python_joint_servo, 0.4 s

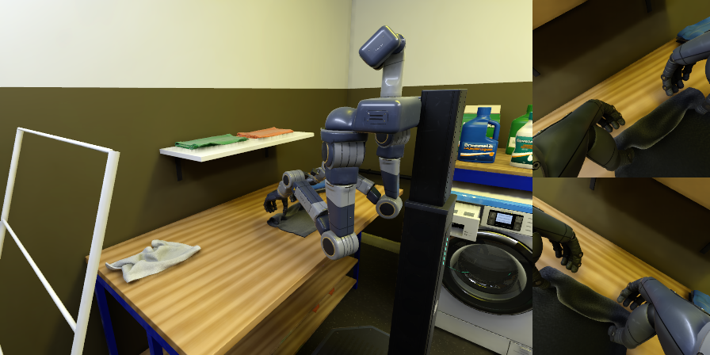R joints 27 1 -34 115 9 -72 7, 456 -112 862, 9 22 -97, 99 8 11, 43, tips 15 18 124, 21 76 125, 4 76 125, -13 76 122, -28 79 109. L joints -45 6 23 110 -4 -71 20, 459 31 861, 8 -22 -97, -99 8 -10, 43, tips 15 -18 125, 21 -76 125, 4 -76 125, -12 -77 122, -28 -78 109. Torso joints 580. Base. Camera -273 947 1354, 63 -72 -28, -76 -65 -3
right.servo_j([0.472, 0.021, -0.601, 2.002, 0.149, -1.250, 0.125])
right.gripper.move(0.043)
right.move_thumb(0.015, 0.018, 0.124)
right.move_index(0.021, 0.076, 0.125)
right.move_middle(0.004, 0.076, 0.125)
right.move_ring(-0.013, 0.076, 0.122)
right.move_little(-0.028, 0.079, 0.109)
left.servo_j([-0.779, 0.109, 0.393, 1.916, -0.074, -1.241, 0.345])
left.gripper.move(0.043)
left.move_thumb(0.015, -0.018, 0.125)
left.move_index(0.021, -0.076, 0.125)
left.move_middle(0.004, -0.076, 0.125)
left.move_ring(-0.012, -0.077, 0.122)
left.move_little(-0.028, -0.078, 0.109)
torso.move(0.580)
base.move(0.000, 0.000, 0.000)

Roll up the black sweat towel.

right.servo_j([0.445, 0.174, -0.606, 1.905, 0.214, -1.354, 0.191])
left.servo_j([-0.729, 0.228, 0.414, 1.823, -0.045, -1.334, 0.254])
left.move_thumb(0.015, -0.017, 0.124)
left.move_middle(0.005, -0.077, 0.125)
left.move_ring(-0.012, -0.076, 0.122)
